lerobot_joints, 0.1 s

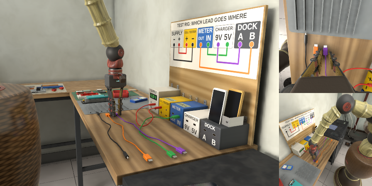R joints 8 29 36 86 0 28 -71, 595 -77 22, 0 0 -100, 89 -46 0, 23. Torso joints 266. Base. Camera -234 -738 328, 83 53 -20, 54 -84 0
{"j1.pos": 7.8, "j2.pos": 29.3, "j3.pos": 36.4, "j4.pos": 85.8, "j5.pos": 0.2, "j6.pos": 28.0, "j7.pos": -70.9, "grip.pos": 17, "t1.pos": 266.0, "forward.pos": 0.0, "left.pos": 0.0, "turn_left.pos": 0.0}

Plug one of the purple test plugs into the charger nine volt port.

{"j1.pos": 7.7, "j2.pos": 29.2, "j3.pos": 36.6, "j4.pos": 85.8, "j5.pos": -0.7, "j6.pos": 27.7, "j7.pos": -70.0, "grip.pos": 0, "t1.pos": 266.0, "forward.pos": 0.0, "left.pos": 0.0, "turn_left.pos": 0.0}
